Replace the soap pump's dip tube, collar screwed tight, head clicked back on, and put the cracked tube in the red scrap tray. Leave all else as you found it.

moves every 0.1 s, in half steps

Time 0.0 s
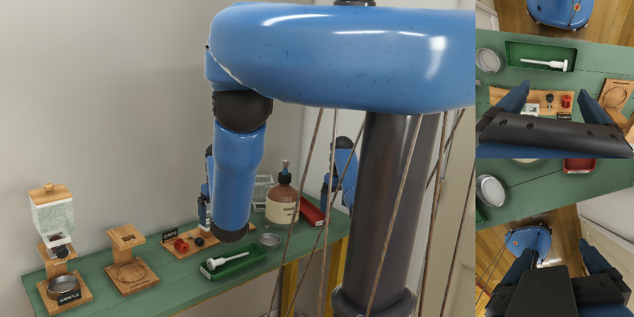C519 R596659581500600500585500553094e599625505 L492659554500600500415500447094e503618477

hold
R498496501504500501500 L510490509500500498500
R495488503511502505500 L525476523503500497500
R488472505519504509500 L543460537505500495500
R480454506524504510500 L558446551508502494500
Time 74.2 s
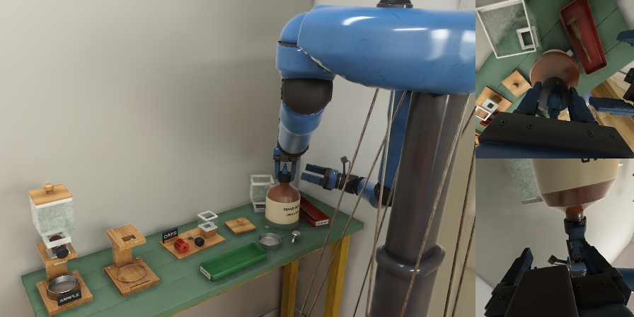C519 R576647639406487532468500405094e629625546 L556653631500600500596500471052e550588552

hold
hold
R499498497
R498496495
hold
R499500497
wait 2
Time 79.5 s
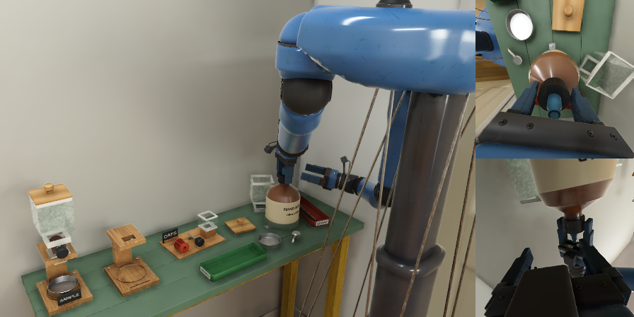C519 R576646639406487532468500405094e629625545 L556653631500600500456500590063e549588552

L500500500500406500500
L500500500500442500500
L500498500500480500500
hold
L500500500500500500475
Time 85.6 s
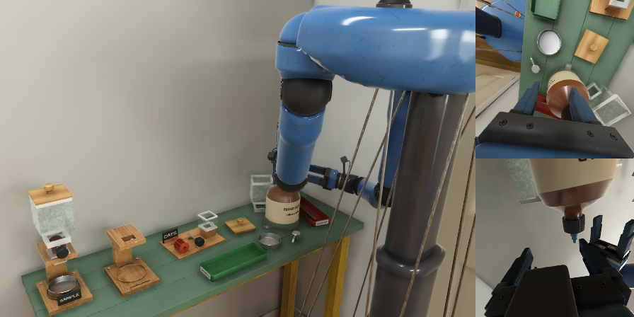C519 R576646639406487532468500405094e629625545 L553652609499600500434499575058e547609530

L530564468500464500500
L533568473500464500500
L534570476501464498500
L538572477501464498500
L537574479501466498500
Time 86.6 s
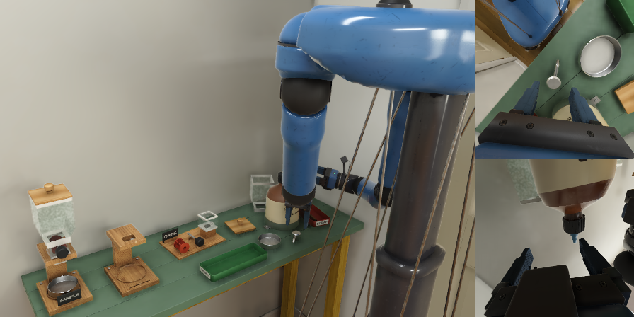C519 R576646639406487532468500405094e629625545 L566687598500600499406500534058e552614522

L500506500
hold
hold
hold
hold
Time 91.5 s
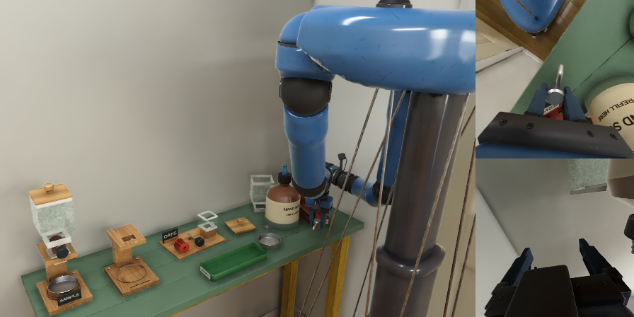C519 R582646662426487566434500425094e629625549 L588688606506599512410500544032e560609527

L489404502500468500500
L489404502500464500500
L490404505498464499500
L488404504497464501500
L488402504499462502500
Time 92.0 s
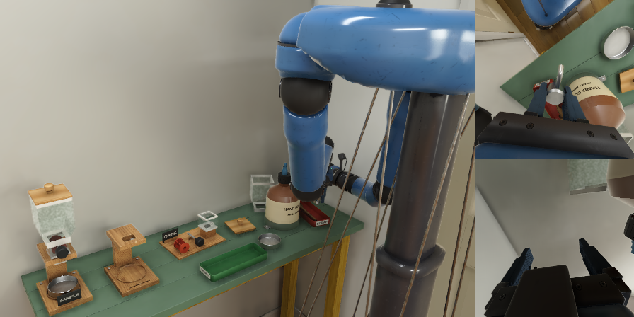C519 R582646662426487566434500425094e629625549 L585661607501599513401500512032e559611524

L489404502500462500500
L486406504500464500500
L482408509500464500500
L478420516498464499500
L470434526498466499500
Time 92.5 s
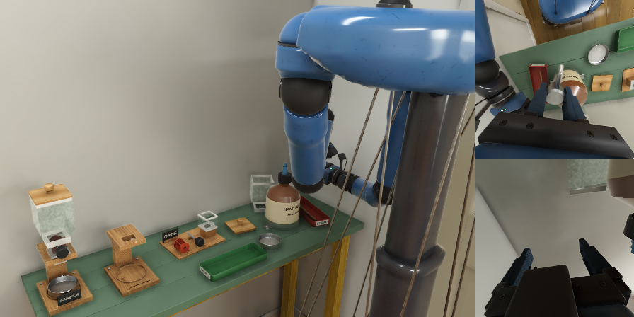C519 R582646662426487566434500425094e629625549 L580637610497599513403500477032e560607530

L458450536499466502500
L446464545499466502500
L437478554500468500500
L432490561500470500500
L435498560502474501500
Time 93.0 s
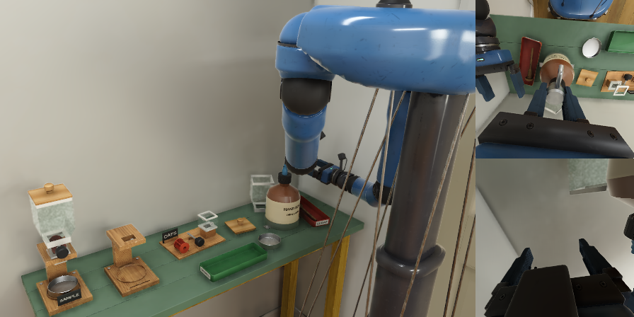C519 R582646662426487566434500425094e629625549 L563630624493599510414499448032e555598542

L444500552502478501500
L460500537502484501500
L476498521502490501500
L488498511
L496498505500498500500
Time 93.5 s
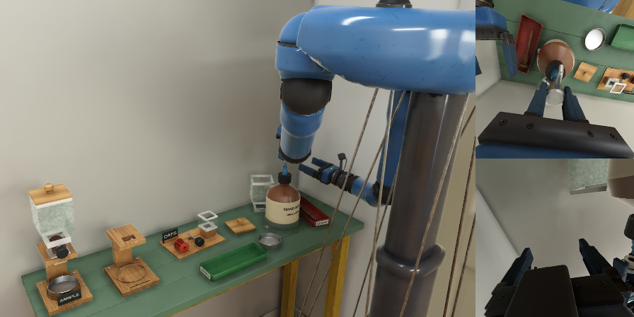C519 R582646662426487566434500425094e629625549 L555630632492599510421500439032e552592549

hold
hold
hold
L500510500
L498520499
L499522497
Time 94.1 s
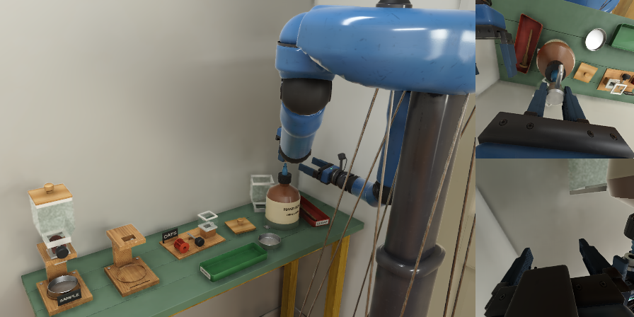C519 R582646662426487566434500425094e629625549 L555633632492599510421499439032e551592549

L501520498
L500518500
L500516500
L500520500
L500526500
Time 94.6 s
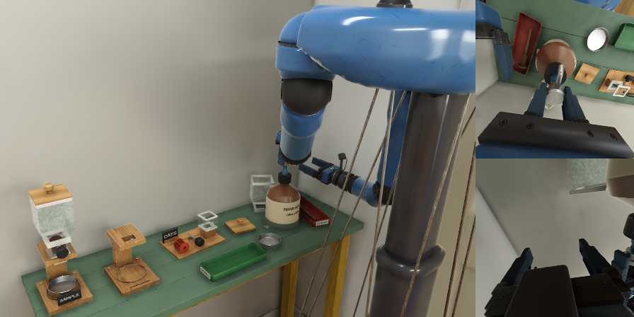C519 R582646661426487566434500425094e629625549 L555637632492599511421500439032e551592548

L500532500
R501502504 L500538500
L498544499
L498548499
L498538499
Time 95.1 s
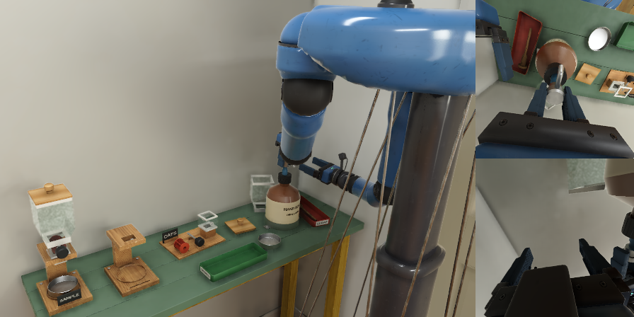C519 R582646661426487566434501425094e629624549 L555638632491599512421500439032e551592548

L499520497
L501510498
L501502498
L500500500
hold
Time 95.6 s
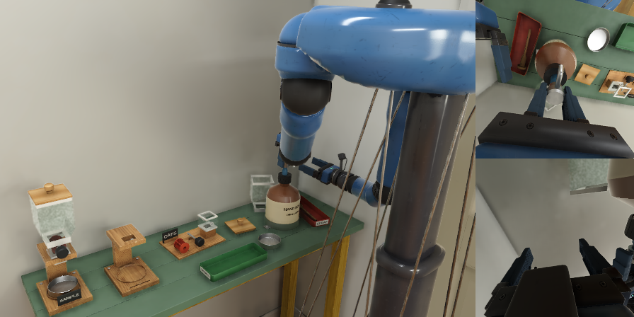C519 R582646662426487566434500425094e629625549 L555638632492599510421500439032e551593548

hold
hold
L500498500
hold
hold
L500498500501500498518
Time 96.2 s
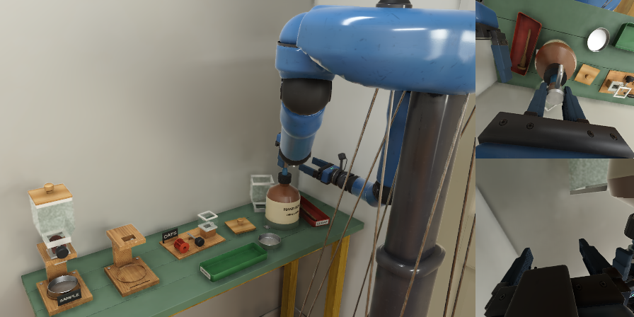C519 R582646662426487566434500425094e629625549 L555638632492599510421499439032e551593548

hold
hold
hold
hold
hold
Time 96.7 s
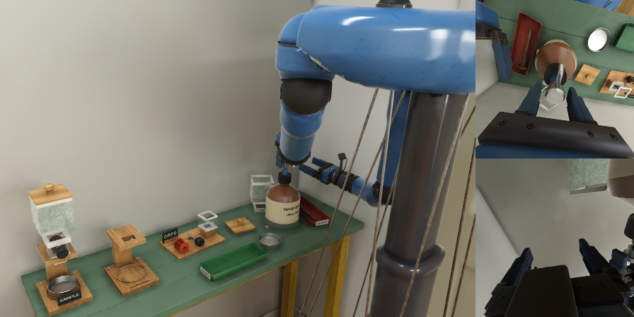C519 R582646662426487566434500425094e629625549 L555638632492599510421500439050e551593548

L501500498
hold
L501490498500500500540
L500470500500500500540
L499452491500500500530
L498440474
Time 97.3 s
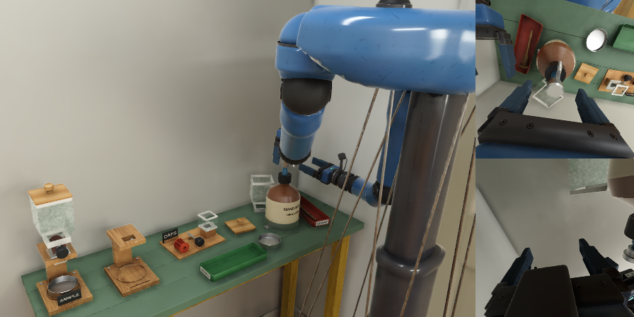C519 R582646662426487566434500425094e629625549 L555632632492599510421500439090e551592548

L497442461504502501500
L497454453508502501500
L498466457513500500500
L498478470513500498500
L499488485511502499500
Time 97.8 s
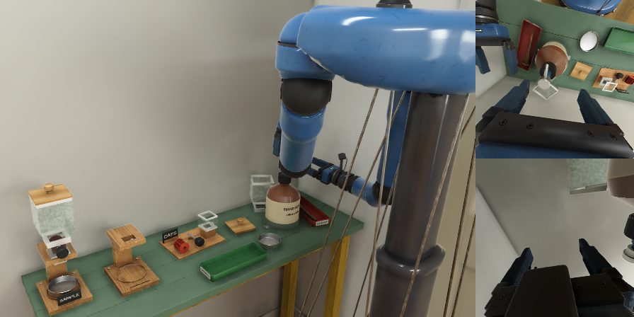C519 R582646662426487566434500425094e629625549 L554620621493598520420506440094e551601540

L499496496
hold
hold
hold
hold
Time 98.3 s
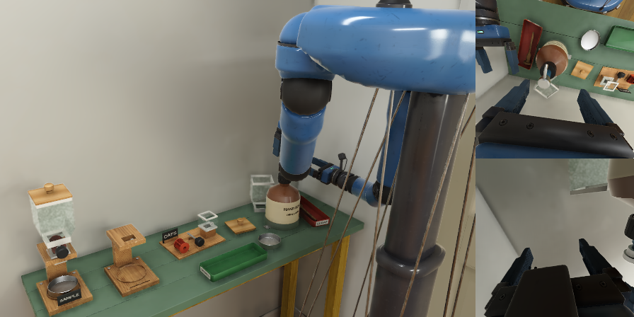C519 R582646662426487566434500425094e629625549 L554620621493597522420507440094e551602539

hold
hold
hold
hold
hold
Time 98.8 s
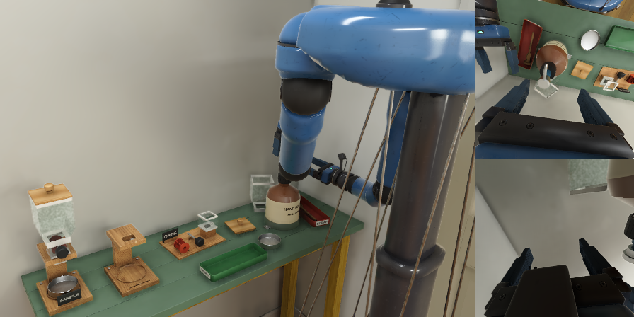C519 R582646662426487566434500425094e629625549 L554620621493597522420507440094e551602539

hold
hold
hold
hold
hold
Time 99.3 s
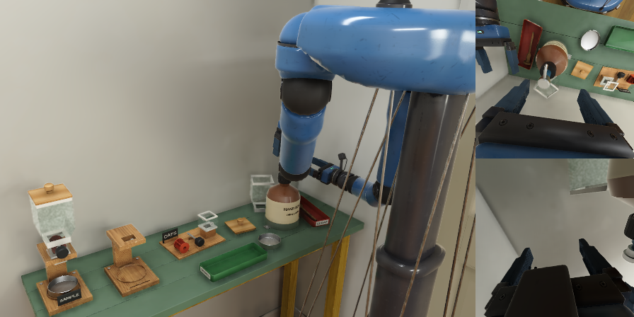C519 R582646662426487566434500425094e629625549 L554620621493597522420507440094e551602539

done
